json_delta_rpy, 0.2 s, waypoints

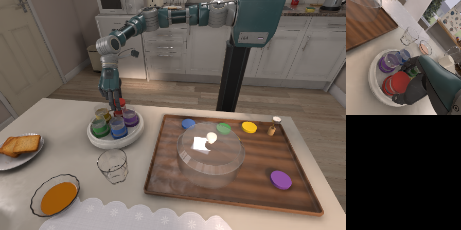R 513 -559 101, -1 -1 -100, 98 21 -1, 68, tips 16 5 125, 24 87 125, 6 88 125, -10 41 59, -22 41 52. Base. Camera 1086 -240 529, -76 -12 -63, -14 99 -2

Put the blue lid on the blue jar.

{"arm": {"position": {"x": -0.2, "y": 0.7, "z": 2.9}, "grip": 0.71, "thumb": {"thumb_x": 0.0, "thumb_y": -0.4, "thumb_z": 0.0}, "index": {"index_x": 0.0, "index_y": 0.7, "index_z": 0.0}, "middle": {"middle_x": 0.0, "middle_y": 0.9, "middle_z": 0.0}, "ring": {"ring_x": 0.0, "ring_y": -0.4, "ring_z": 5.2}, "little": {"little_x": 1.0, "little_y": -1.0, "little_z": 6.0}}}
